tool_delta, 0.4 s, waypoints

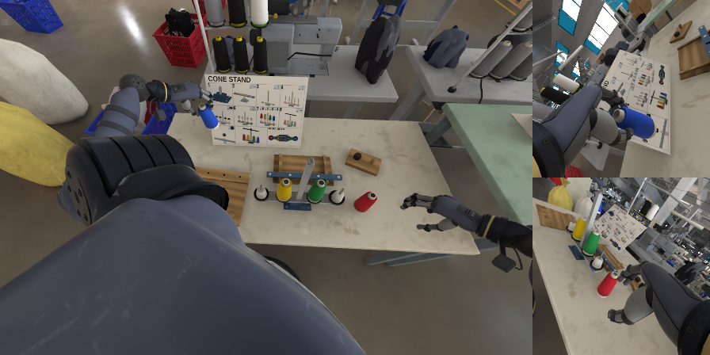R 453 565 189, -31 93 18, -53 -32 79, 60, tips 15 9 125, 24 84 125, 7 84 125, -10 40 66, -21 39 59. L -232 487 576, 21 93 30, -84 33 -43, 38, tips 15 -17 124, 24 -70 125, 6 -70 125, -10 -42 56, -22 -42 51. Base. Head 44 60. Camera 725, 0 87 50, 100 0 0

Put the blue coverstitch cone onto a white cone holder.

R500500500500500500501t500500500i500500500m500501500r500500500l500500500 L609427467509518547486t501484497i499507498m500507498r500500500l500500500 B500500500 E499500
